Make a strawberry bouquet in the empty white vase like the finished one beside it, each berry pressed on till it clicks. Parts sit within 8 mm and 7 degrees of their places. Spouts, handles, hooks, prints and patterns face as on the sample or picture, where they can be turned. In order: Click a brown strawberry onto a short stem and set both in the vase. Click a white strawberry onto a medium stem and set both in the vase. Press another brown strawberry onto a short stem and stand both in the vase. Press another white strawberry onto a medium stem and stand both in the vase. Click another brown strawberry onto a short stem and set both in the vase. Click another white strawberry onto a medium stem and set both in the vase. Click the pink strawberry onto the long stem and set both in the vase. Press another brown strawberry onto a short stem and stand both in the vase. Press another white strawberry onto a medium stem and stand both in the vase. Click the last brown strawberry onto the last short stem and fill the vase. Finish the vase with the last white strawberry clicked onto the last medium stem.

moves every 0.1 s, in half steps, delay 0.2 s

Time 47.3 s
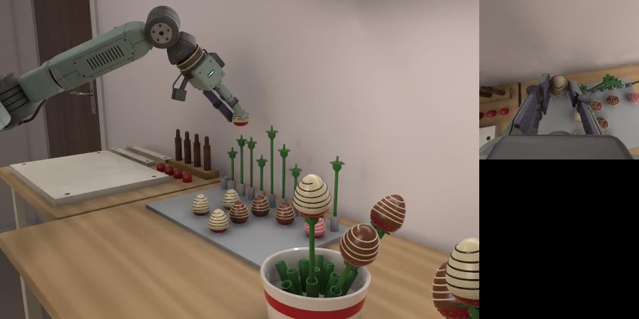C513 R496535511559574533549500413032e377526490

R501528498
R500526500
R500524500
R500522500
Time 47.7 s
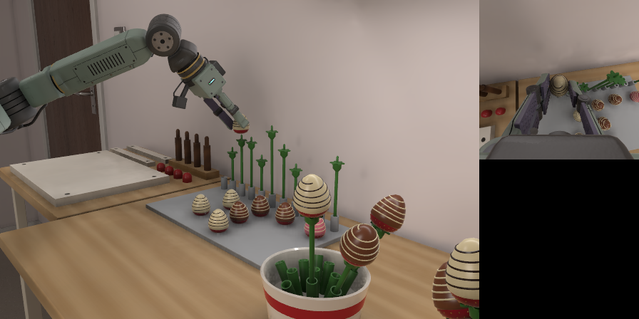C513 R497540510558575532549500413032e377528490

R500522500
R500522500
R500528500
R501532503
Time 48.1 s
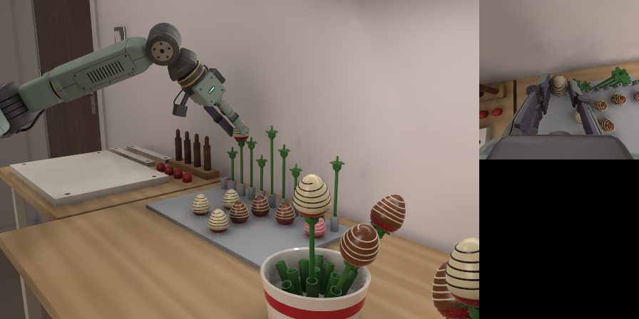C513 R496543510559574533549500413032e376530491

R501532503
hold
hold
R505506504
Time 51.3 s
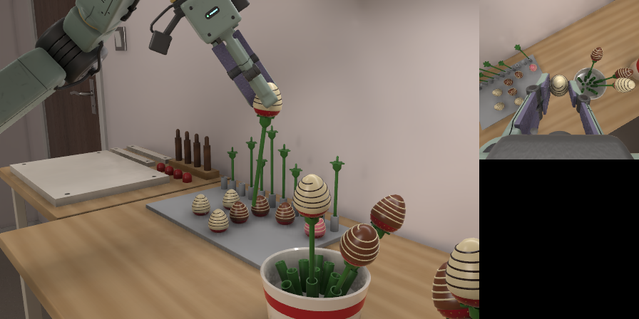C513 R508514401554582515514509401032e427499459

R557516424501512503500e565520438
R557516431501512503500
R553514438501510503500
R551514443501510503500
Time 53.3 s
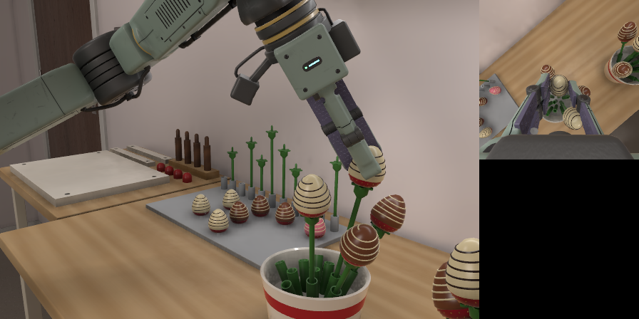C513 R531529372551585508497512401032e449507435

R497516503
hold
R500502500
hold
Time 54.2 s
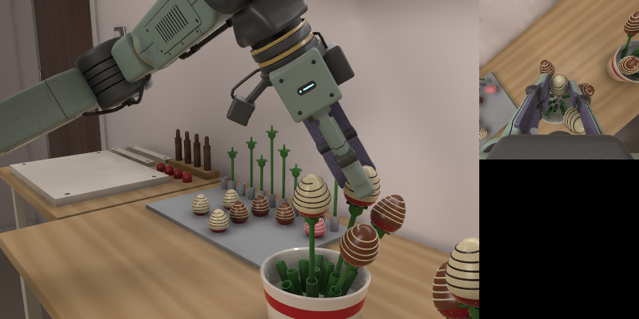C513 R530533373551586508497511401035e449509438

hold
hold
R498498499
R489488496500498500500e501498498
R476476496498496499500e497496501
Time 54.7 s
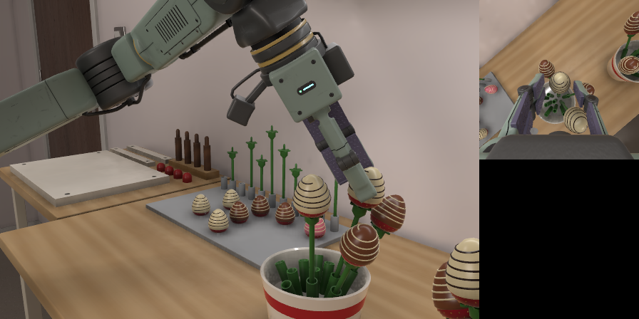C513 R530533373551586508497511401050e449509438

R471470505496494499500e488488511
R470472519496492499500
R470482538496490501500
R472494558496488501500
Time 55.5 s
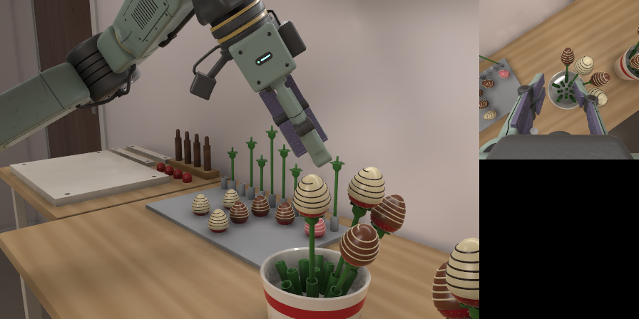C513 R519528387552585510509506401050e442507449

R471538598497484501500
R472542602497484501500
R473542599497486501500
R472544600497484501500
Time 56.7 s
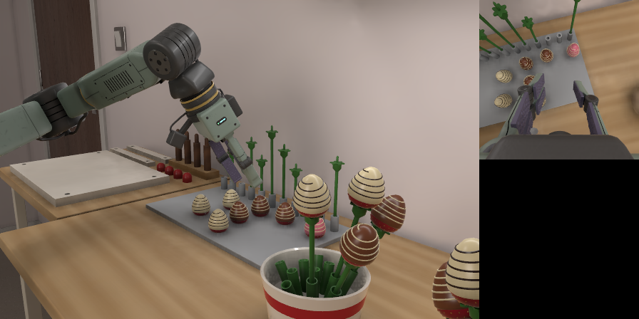C513 R500556453546586522543500410050e400532487

R483532562500492500500e465530511
R488524547500494500500
R493514527
hold
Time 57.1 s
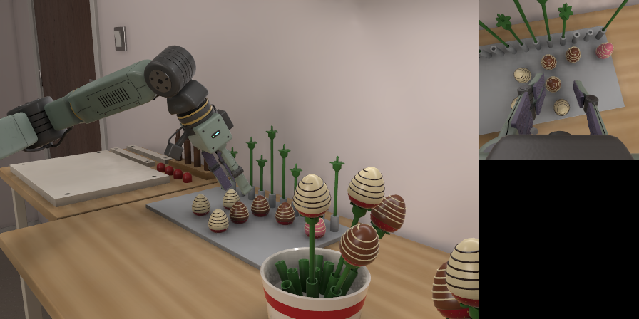C513 R496563466544587523548500412050e393537490

hold
hold
R500520500
R500542500
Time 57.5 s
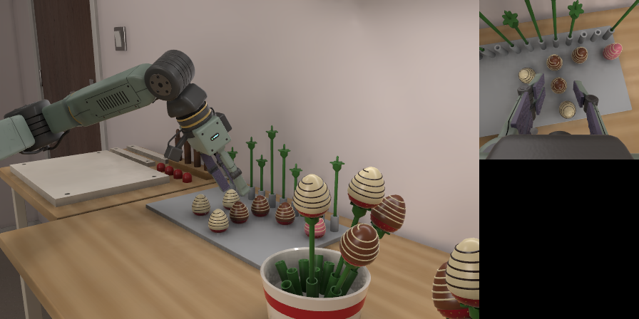C513 R495564468544587524549500413050e391539490

R500550500
R500544500
R500532500
R500520500500500500478
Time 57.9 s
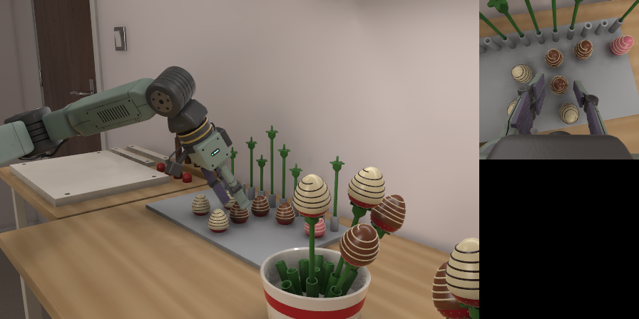C513 R495572468544587524549500413050e390542491

R500510500
hold
hold
hold
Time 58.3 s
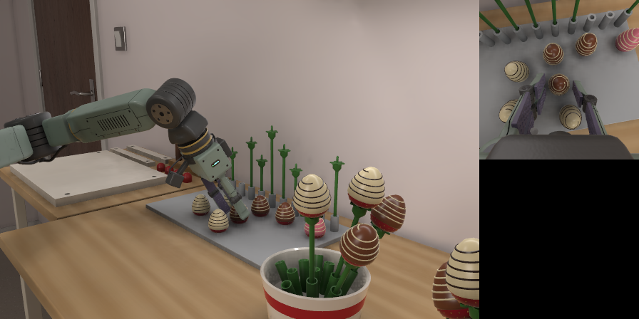C513 R496576468544587524549500413044e389545491

hold
hold
hold
hold
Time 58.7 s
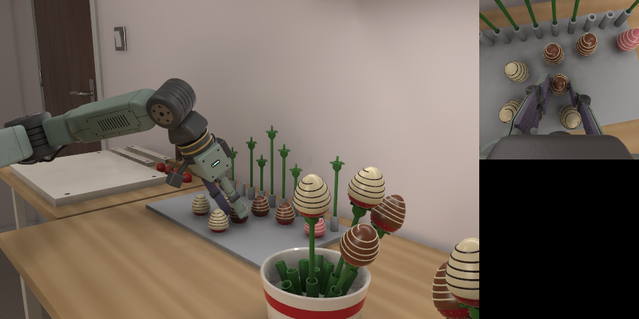C513 R496576468544587524549500413032e389545491

R498480506500500500495
R496460511
R492448529e494482500
R490446547
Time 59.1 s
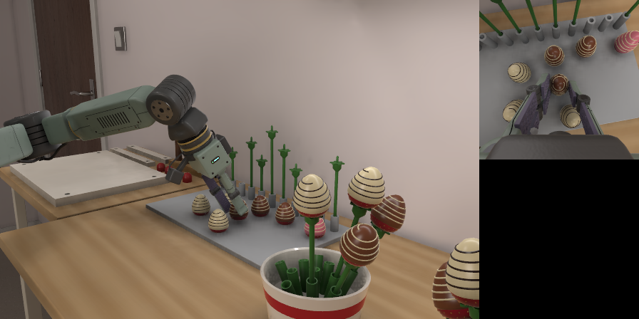C513 R495573469544586524549500413032e389544491

R489442564
R488442574
R489444583
R489446589
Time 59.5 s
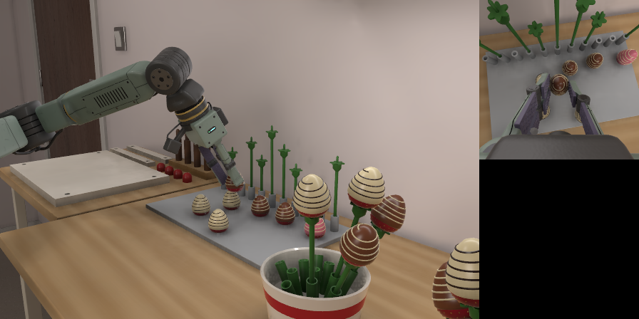C513 R493561480544587524548500413031e386539491

R491450590
R493454590
R496462585e507486498
R501470578e511490498
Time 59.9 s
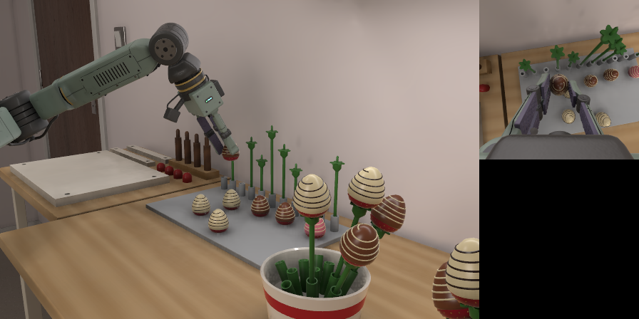C513 R491550499544587523548499412031e382534491

R503478565e511492498
R506484551
R504492527
hold
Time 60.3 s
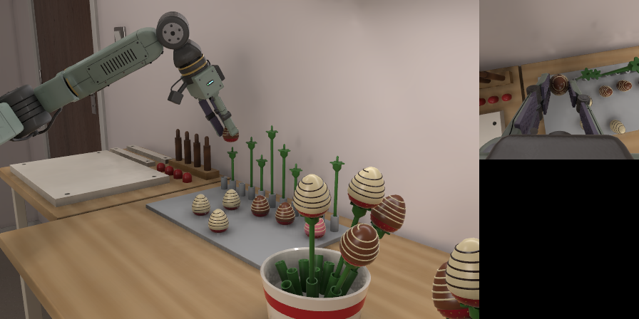C513 R491543516544587524548499412031e385531490

R500500500
hold
R500502500
R502514501
R502524501
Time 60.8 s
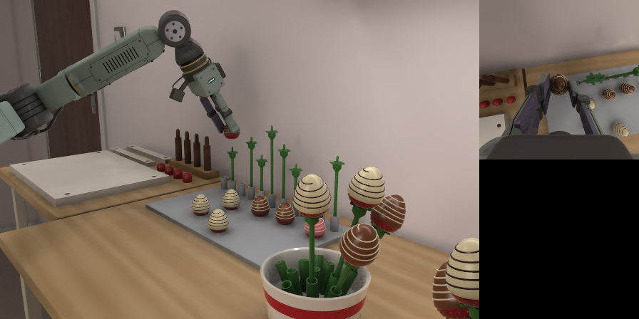C513 R491543518544587524549500413031e385531490

R502528501
R500526500
R498524499
R498522499
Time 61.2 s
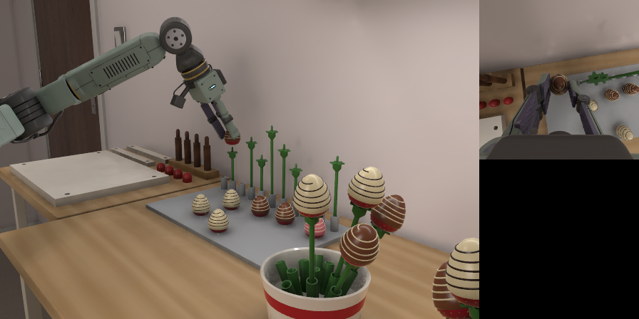C513 R492547518544587524549500413031e384533491

R500522500
R500522500
R500528500
R501534503
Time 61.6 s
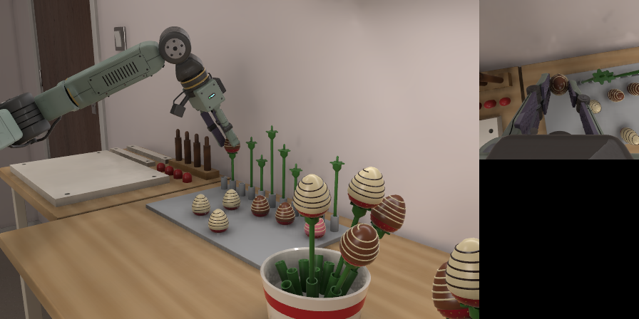C513 R492551518544586525549500413031e383536491

hold
hold
hold
R504504501
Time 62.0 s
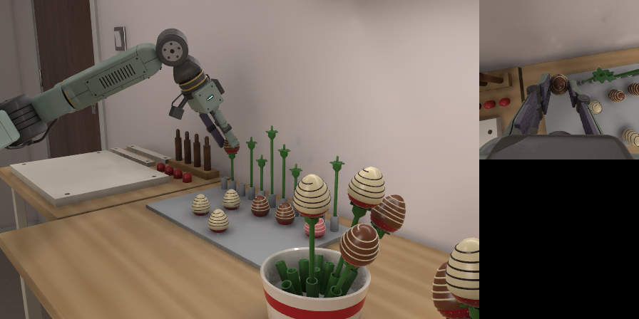C513 R491552517546585526549500413031e382537491

R504476501
R503446503
R500426500
R498436487503502497500
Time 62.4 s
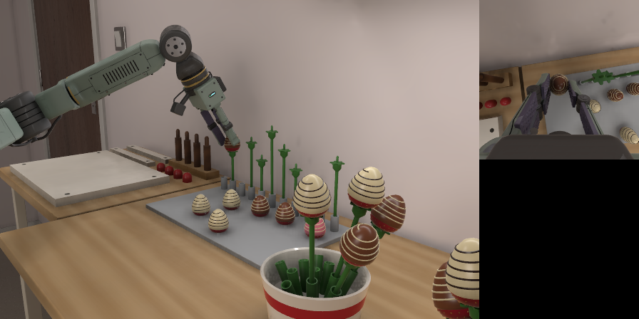C513 R492549518544587524549500413031e383535491

R498454468506504496500e494488498
R497468435508506494500
R495476408506508494500
R496480393506510494500
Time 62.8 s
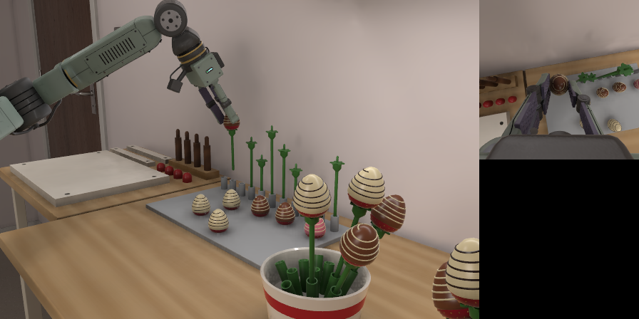C513 R491536513546585526547501412031e385528490

R497484389506512496500
R497488389505512497500
R498488387505512497500
R500488388505510497500e518486496
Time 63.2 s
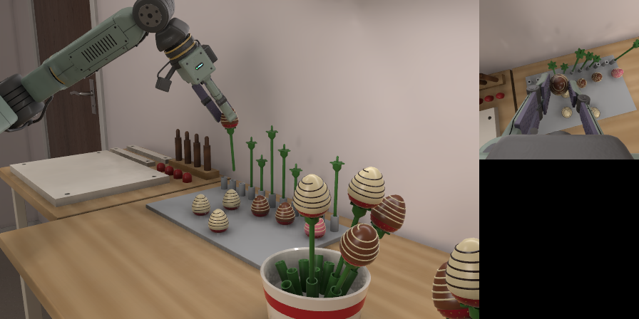C513 R490532490552581527540505409031e381526490

R501492391505510497500
R501494391505510497500
R499492390506510496500
R501492392506510496500
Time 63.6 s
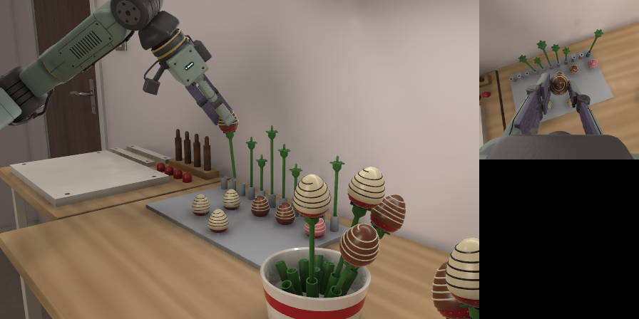C513 R490530466556579527534508406031e384523489

R501494397505510497500
R502494399505508497500e547472480
R502494399506508496500
R504496400506510496500
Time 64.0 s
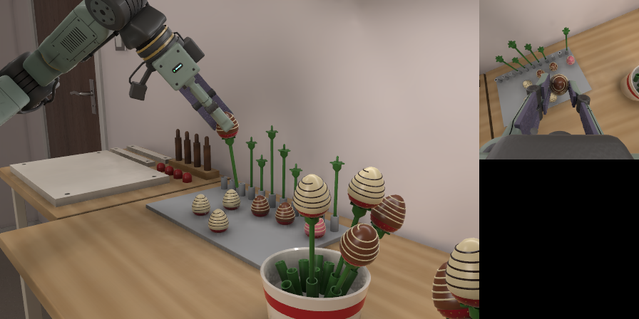C513 R490528443560576526527512405031e392516485

R504498400506510496500
R504500400506510496500
R505500398506510496500e563470458
R508502395506510494500e583492454
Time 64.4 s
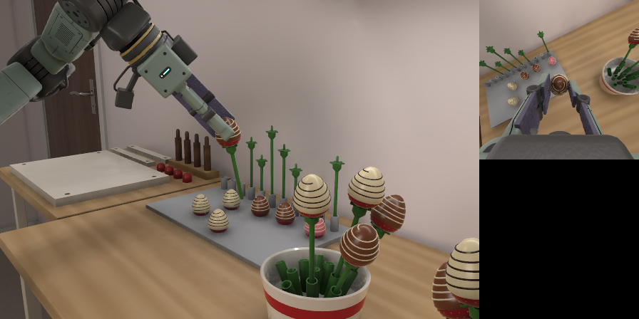C513 R491528421564572526522516404031e403508479

R510504396506510494500e583492448
R510506396506512494500e572478438
R508504395508512494500e573486434
R509508398508512494500e579502430
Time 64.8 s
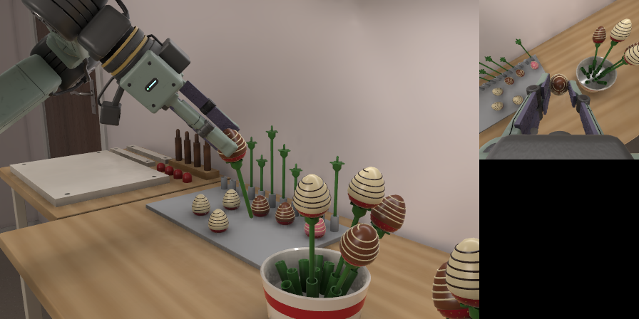C513 R493528398569568525515520403031e419504468

R513512401506512496500e567496428
R512514407506510496500e551486431
R509512417506510496500e550500433
R507514430506510496500e550520445
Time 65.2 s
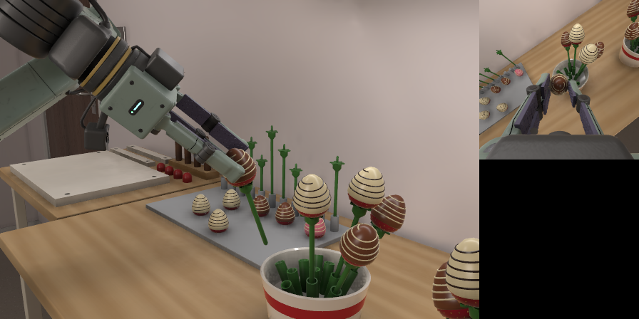C513 R495530376573564523508525403031e434501453

R507514449503506497500e538518458
R504510470501504498500
hold
hold
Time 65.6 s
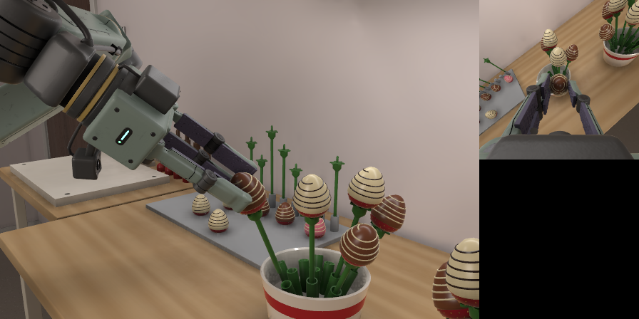C513 R497533363576562521504528404031e444503440

hold
R503508503
R506514506501500498500
R508518509
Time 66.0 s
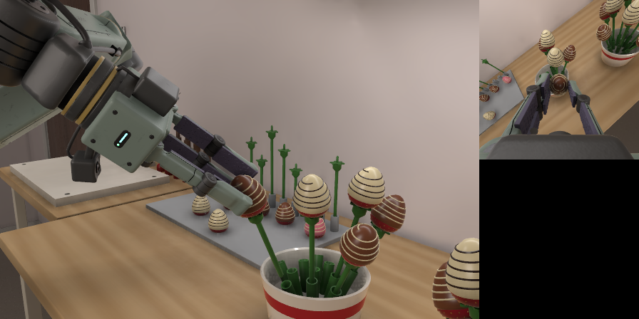C513 R497533362576562520503528404031e445503440

R508520507
R508524507
R509528510
R511530510
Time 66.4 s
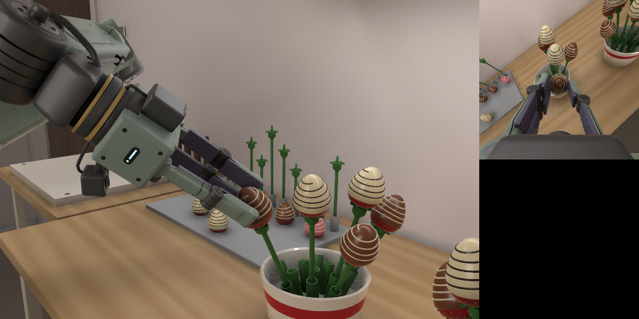C513 R499538364577561521503528404031e445505441

R512528508
R508522507
R505514504
R503508503
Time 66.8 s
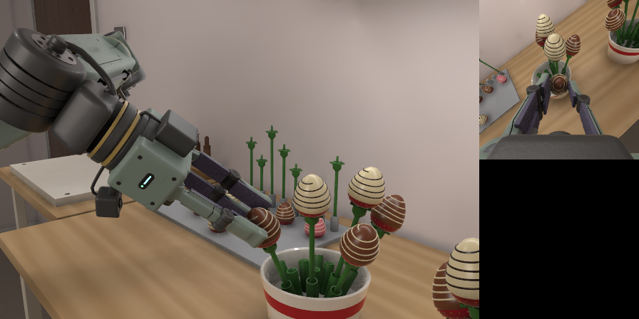C513 R501544366577561521503528404031e445507443

hold
hold
R502502501502500501519
hold
hold
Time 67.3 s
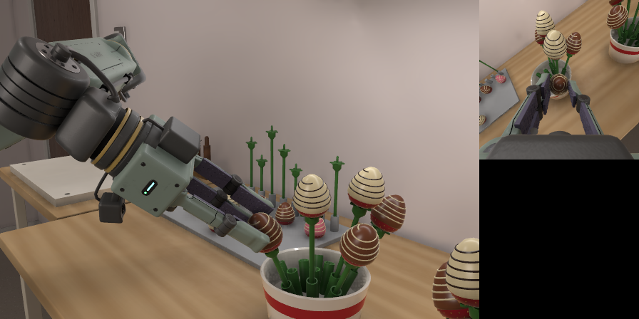C513 R501545366577561520503528404031e445508444

R500500500
hold
hold
R496502499
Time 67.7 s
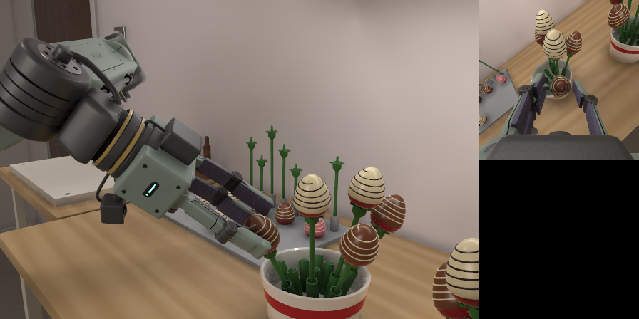C513 R501545366577561521503529404051e445508443

R484512499497496501500
R468522500495494503500e508512496
R461532510495492503500e507520504
R458536524495488503500
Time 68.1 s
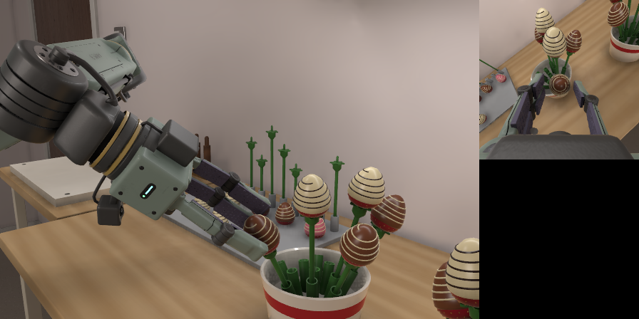C513 R500546366576561521504528404050e445508443

R462534549494484504500
R466528569492484504500
R470526589490482503500
R474522601493478502500
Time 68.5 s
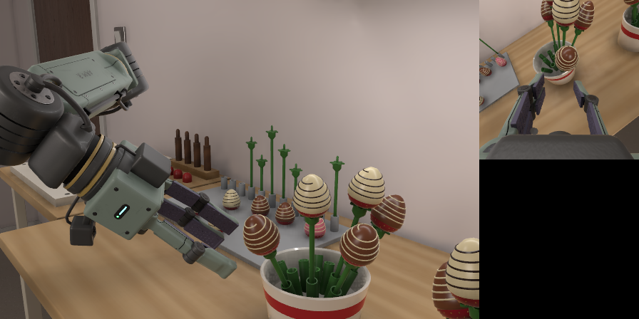C513 R491553372573564525512524404050e445511447

R480518609493476502500e426496576
R483516612491476501500e415498577
R483514612491474501500
R486512611491474501500
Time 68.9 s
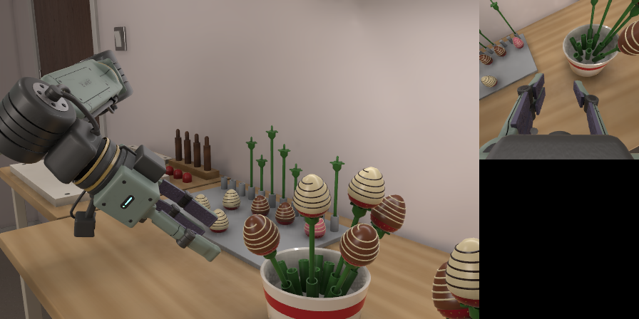C513 R485559396567567533528518406050e428514467

R487510612491474501500
R488508610491476501500e414532553
R487508612492474499500e414534547
R488508610494474500500e417530539
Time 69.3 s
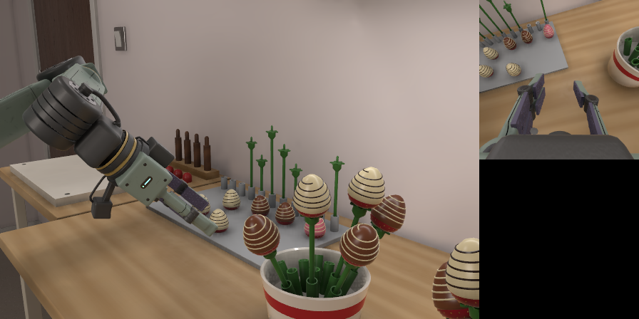C513 R482561417561569539543512411050e414518478

R487506612494476500500e413528534
R486506611494478498500e413528527
R486506609494478498500e420524519
R489506608494480498500e426524513
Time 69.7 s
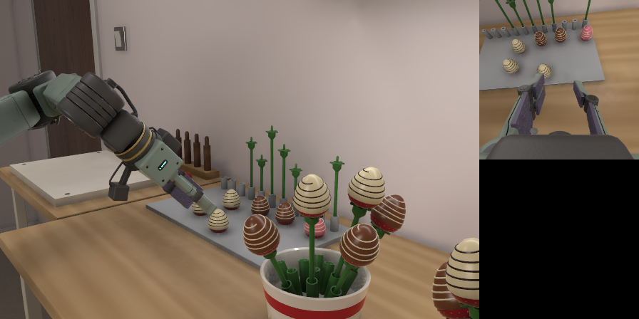C513 R480563441553572545559506420050e394525487

R489506606494482498500e434528509
R489504594496484499500
R490504579496488499500
R493502563498490499500
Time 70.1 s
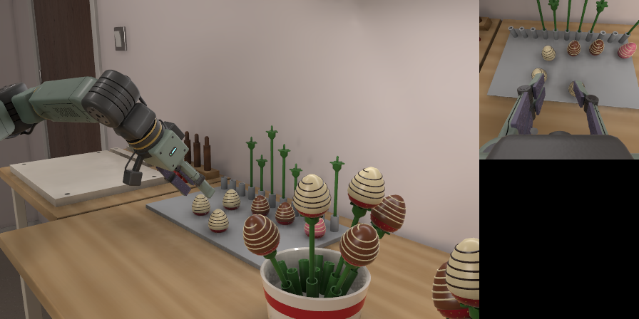C513 R477564468546574549571501430050e375532491

R497502535
R499500510500498500500
hold
hold
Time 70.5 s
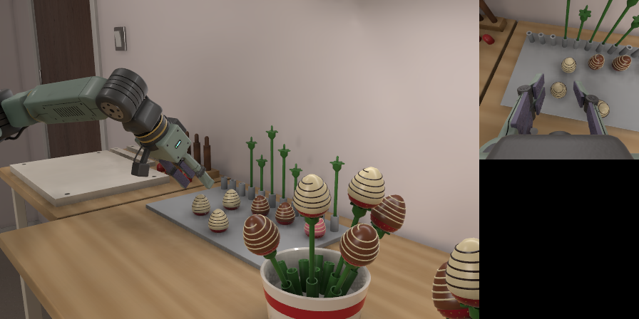C513 R476565479544574550575500434050e371533491

R501522498
R500544500
R500550500
R500546500e499526502
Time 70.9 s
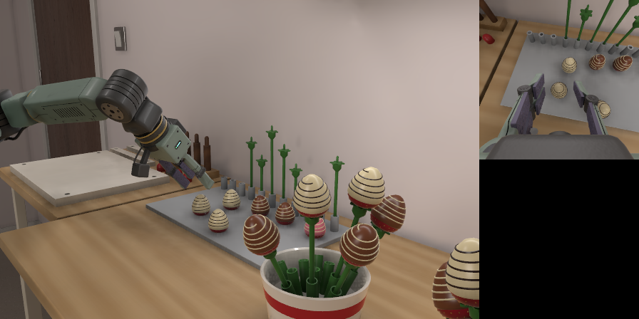C513 R475566478544574550575500434050e371534491

R500532500e499522502
R500518500500500500477
R500508500
hold
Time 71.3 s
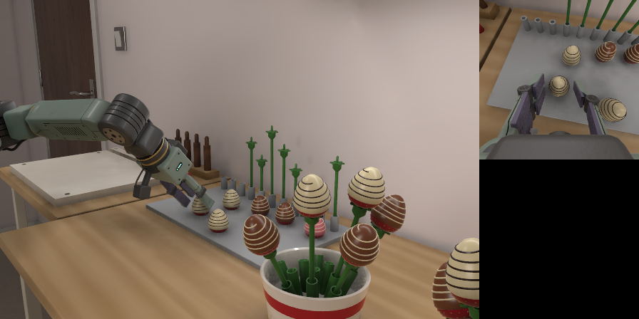C513 R476576479544574551575500434050e370539492

hold
hold
hold
hold
